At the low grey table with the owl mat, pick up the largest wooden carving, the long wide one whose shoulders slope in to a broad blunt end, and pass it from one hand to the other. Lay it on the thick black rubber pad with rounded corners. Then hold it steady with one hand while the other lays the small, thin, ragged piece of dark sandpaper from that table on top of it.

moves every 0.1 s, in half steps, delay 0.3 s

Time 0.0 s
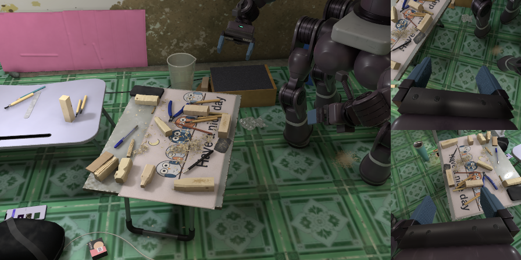C540 R531678566467553422406488531094e596594640 L589678474470567567595521521094e672616483

hold
R496500484501504498500 L495496496
R492502462501510498497 L488490492501500498497
R487502438501516496500 L479486488499502496500
R482504420502520492497 L473482486499502496497
R477504406502524492500 L466478482499502496500
R477504402502526492500 L463476477500502494497
R478504402502526492500e395520461 L459472476500502494500
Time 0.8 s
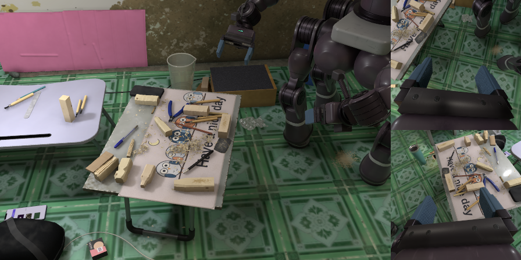C540 R528679553461555426409491541088e589597637 L584675472472568568596519520088e669615480

R478504404504524493500e416526444 L459472476500502494500
R487504430504518495500e443520452 L470478483499502496500
R494502469503508497497e458506479 L486490490
R499500496e465494498
R496500484501502498496e465498490 L495496496500500500497
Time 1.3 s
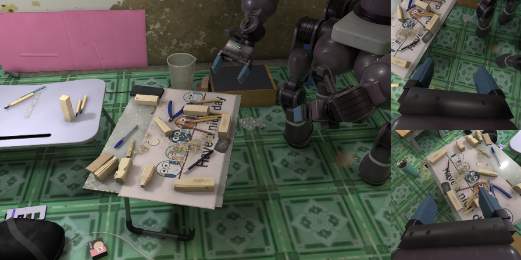C540 R522680529449559437420495560088e567603626 L574668466477570568597514518085e658612473

R487502446499512496500e470516454 L477484487499500498500
R481504413502522494500e465530421 L464476479500502494500
R479504400502526492500e449528404 L458470473500502494500
R480506405505526491500e458526400 L459472476500502494494
R478504404504526493494e480526396 L457470475498502493500
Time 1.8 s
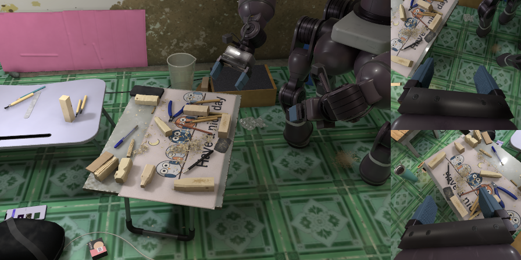C540 R520680518446561443426497567088e558605617 L570665463479571568598512517082e653611470

R480504403502524492493e498526391 L457470475498502493500
R480504403502524492500 L459474478500502494500
R480504403503526490500 L462474479500502494496
R480504403503526490500 L466476480499502496500
R479504406504524493495 L468478480499502496500
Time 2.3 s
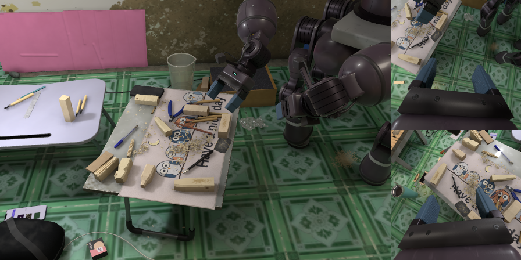C540 R514682492438567458443499582077e553612588 L559657457485572568599506515076e640604463

R483504410504524493500 L472480483499502496500
R485502416502522492500 L475482484499502496497
R488502428502518494500 L479486488
R488502440501516496500 L482486489501500498500
R493502454501512496500 L486488490501500498500
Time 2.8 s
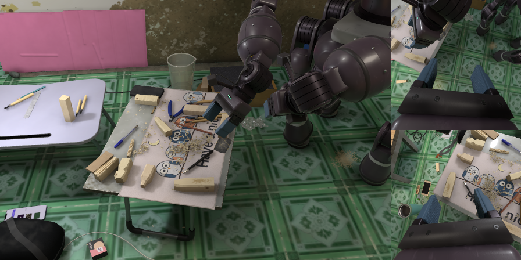C540 R509683467436572475463500593072e554610555 L551652452490573568599502513069e630597458

R494500469501508496500 L490492493
R498500487
R499500496 L498500499498500499500
hold
hold
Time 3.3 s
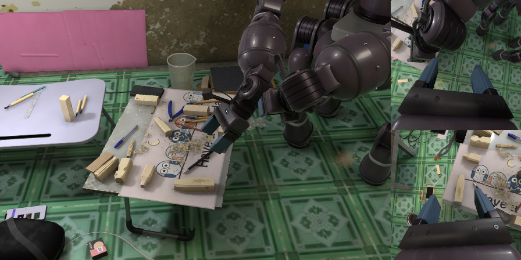C540 R507683456436574482473500596072e554604537 L547649450491573568599500513069e626594457

hold
hold
R503514505e499512502 L503514503502500499500e499514502
R508536509502500499500e495534509 L505534506e501540504
R509556511e489560516 L506554508503500497500e506570508
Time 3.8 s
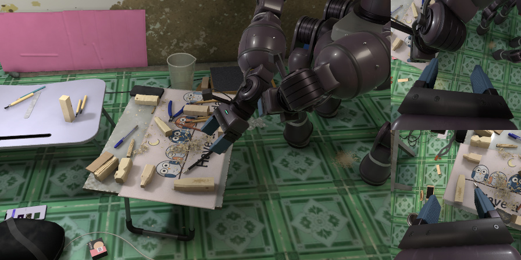C540 R507683456436574482473500596072e554604537 L547649450491573567599500513069e626594457

R505560506502500499500e485568516 L503560505e507580506
R501556502e485564510 L501554504e503576505
R498542499e485558510 L498542499e503568503
R496536499e484556512 L498538499e502564501
R499534498e486556513 L499534498e502562501
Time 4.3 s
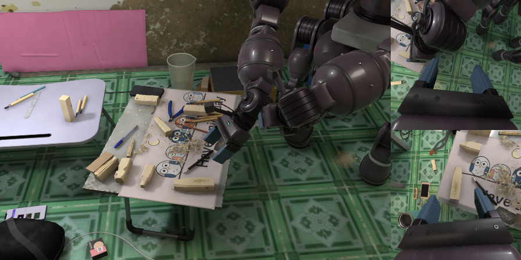C540 R510697459437576483473498596072e552618540 L548663451492572569599498513069e627610458

R497532495e485554510 L499532498e502560501
R494528492498500501500e484550506 L495530496e498556499
R490522491e482546505 L493524494499500502500e498552501
R493510490497500503500e483540508 L494512492497500503500e497546503
R492496491e486518504 L495500494
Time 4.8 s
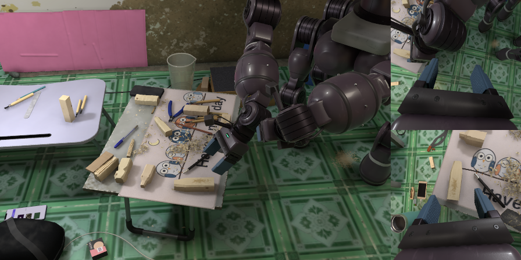C540 R509707458437575483473499596072e548632543 L548673451492572569599498513069e627626459

L498496499
R499496498
hold
hold
R493522496499500502500
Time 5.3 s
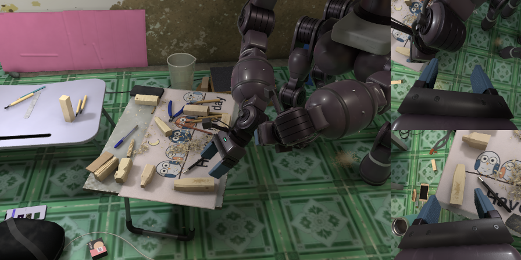C540 R507707456435574482473500596072e545637543 L547673449491573567599500513069e627632459

R486544492499502504500
R484554489499502504500
R485552487497502503500 L500500500
R486544490499502504500
R492534493
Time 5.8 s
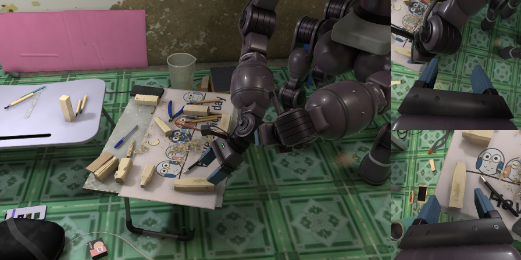C540 R505715454434573482474500596072e546635536 L547674450491573568599500513069e627632459

R497518497
hold
hold
hold
hold
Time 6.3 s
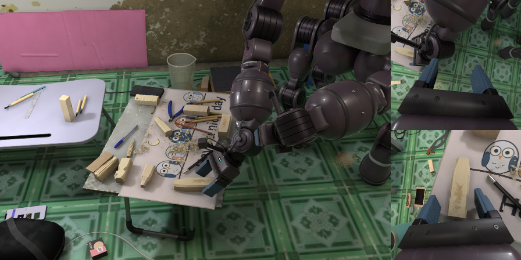C540 R502722453432571482475500597072e547631524 L547674450491573568599500513069e627632459

hold
hold
hold
R500502500500500500460
R500502500500500500460
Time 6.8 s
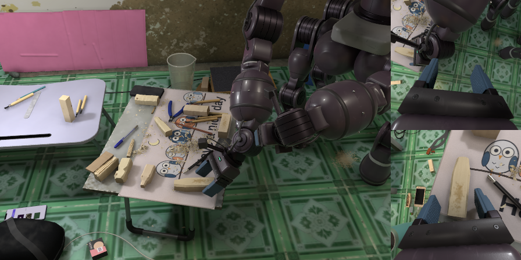C540 R502722453432571482475500597072e547631524 L547674450491573568599500513069e627632459

R500500500500500500460
R500500500500500500460
R500500500500500500460
R500500500500500500490
R500500500500500500490
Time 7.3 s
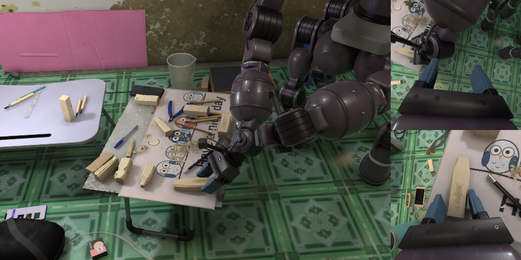C540 R502722453432571482475500597037e547631524 L547674450491573568599500513069e627632459

R500500500500500500490
R500492500
R500470500 L499498502
R501448502499498502500 L498496506
R508432507499490502500 L500496508
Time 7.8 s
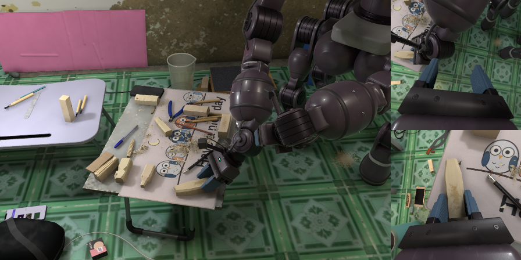C540 R502721453432571482475500597036e547631525 L547674450491573568599500513069e627632459

R515428513499482502500 L500496506
R522440519499474502500 L500496506
R529458521500468500500 L498494508
R533470522500464500500 L499494510
R533474522499462502500 L499492510
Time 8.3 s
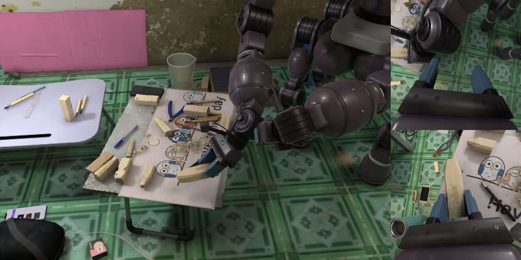C540 R506705455434571474463500593036e543637546 L547672451491573568599500513069e627632460

R535476523498462499500 L499494510
R535476523498464499500 L497492510500502500500
R535476523500464500500 L499492510
R537478523500464500500 L499492510
R535476523500464500500 L499494510
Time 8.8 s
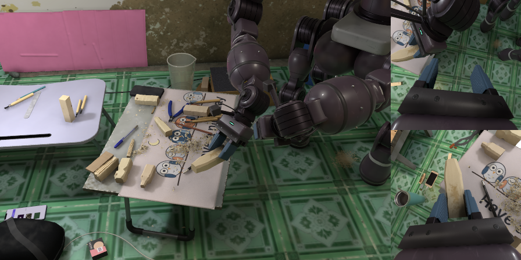C540 R515698461447571453434501575036e536636565 L546671454491573568599500513069e627633462

R534476525500464500500 L497494510
R534476525500462500500 L498494508
R536478525500462500500 L500496506
R536476525500464500500 L500496506
R536476525500464500500 L500496508e506502495
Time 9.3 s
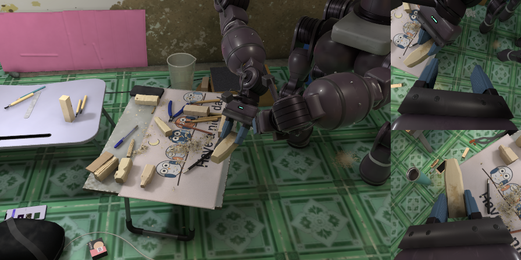C540 R524691468465571438413500549036e525630577 L546669456492573568599500512069e627633463

R536476525500464500500 L498494506e507500490
R536476525500464500500 L501496504e507500490
R534476525498464499500 L498496506e506500495
R533478524498466499500 L500496506
R529480521500470500500 L499496504
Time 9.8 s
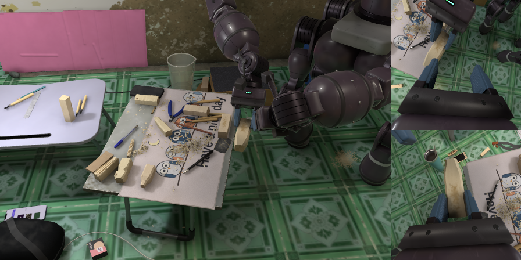C540 R534685475488571430402500517036e513621584 L546667458492573567599500512069e628634462

R525482520500474500500 L501496504e505500491
R519488514500480500500 L499498504e508498486
R516492511501484498500 L499498504e508498486
R508494507 L499498504
hold
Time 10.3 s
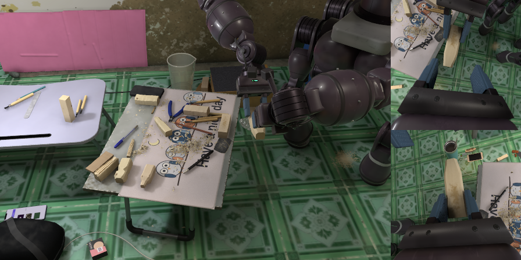C540 R542680481506570429400500491036e504612585 L546667459492573568599500512069e629634460

hold
hold
L498518514
L496536528
L493546538
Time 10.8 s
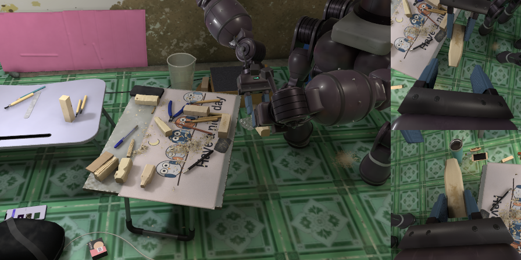C540 R543679481509570430401501488036e502610585 L546666460492573568599500512069e630633459

L492544535
L494538529
L496528522
L499514512
L499504504
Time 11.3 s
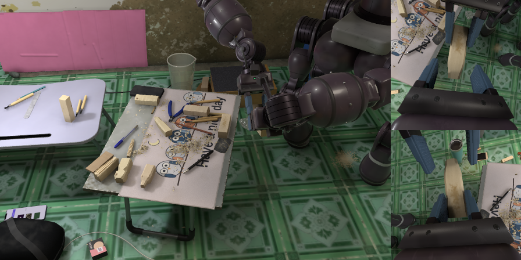C540 R543679481509570430401501488036e502610584 L544677468492573568599500512069e629635464

hold
L500500500500500500460
L500500500500500500460
L500500500500500500460
L500500500500500500460
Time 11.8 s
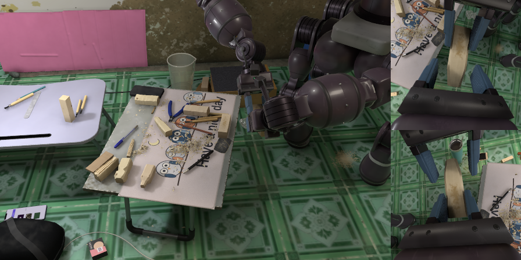C540 R543679481509570430401501488036e502610585 L544679470492573568599500512069e629635465

L500500500500500500460
L500500500500500500462
hold
hold
hold
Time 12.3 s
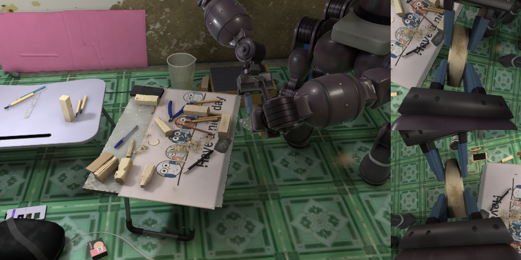C540 R542679481509570430401501488036e502610585 L544679470492573568599500512036e629635465

hold
R502500501500498500520
hold
hold
hold
